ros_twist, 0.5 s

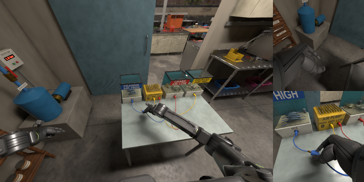R 539 -128 75, 15 62 -77, 81 -53 -27, 4, tips 14 26 105, 13 49 106, 5 37 55, -8 35 49, -18 34 44. L 426 404 143, 31 -56 -77, -54 -77 34, 15, tips 13 -20 104, 13 -59 105, 5 -36 62, -8 -34 56, -18 -33 50. Base. Camera 135 -9 684, 72 -10 -68, -13 -99 0

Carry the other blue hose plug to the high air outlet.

right_twist: {linear: {x: 0.074, y: -0.058, z: -0.003}, angular: {x: 0.15, y: 0.13, z: -0.67}}
right_gripper: {position: 0.000}
right_thumb: {thumb_x: 0.002, thumb_y: 0.000, thumb_z: 0.001}
right_index: {index_x: 0.000, index_y: 0.000, index_z: 0.000}
right_middle: {middle_x: 0.000, middle_y: 0.000, middle_z: 0.000}
right_ring: {ring_x: 0.000, ring_y: 0.000, ring_z: 0.000}
right_little: {little_x: 0.000, little_y: 0.000, little_z: 0.000}
left_twist: {linear: {x: 0.000, y: 0.000, z: 0.000}, angular: {x: 0.00, y: 0.00, z: 0.00}}
left_gripper: {position: 0.015}
left_thumb: {thumb_x: 0.000, thumb_y: 0.000, thumb_z: 0.000}
left_index: {index_x: 0.000, index_y: 0.000, index_z: 0.000}
left_middle: {middle_x: 0.000, middle_y: 0.000, middle_z: 0.000}
left_ring: {ring_x: 0.000, ring_y: 0.000, ring_z: 0.000}
left_little: {little_x: 0.000, little_y: 0.000, little_z: 0.000}
cmd_vel: {linear: {x: 0.000, y: 0.000}, angular: {z: 0.000}}
